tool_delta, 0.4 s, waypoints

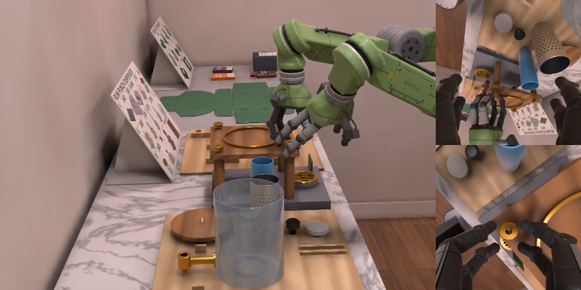R 164 521 1414, 0 100 0, -83 0 56, 33, tips 18 -24 147, 18 25 147, -18 21 146, -18 -21 146. L 188 456 1230, -24 82 52, -91 0 -42, 126, tips 18 74 146, 18 -74 147, -18 -74 147, -18 74 146. Base. Camera 697, -1 35 94, 100 4 0

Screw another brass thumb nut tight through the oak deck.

R510505500500500393499t500499500i500499500m500501500r500498501 L499500500499501499500t500499501i500500500m500500500r500500500 B500500500
